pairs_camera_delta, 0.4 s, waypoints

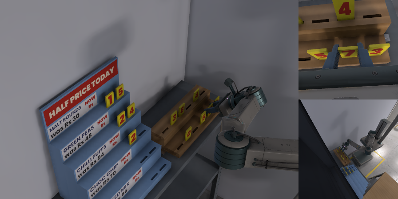R 250 35 1594, -63 18 76, 59 -52 61, 35. Camera 1121, 0 -76 -65

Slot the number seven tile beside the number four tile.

position x=+0 y=-17 z=-15 grip=-35
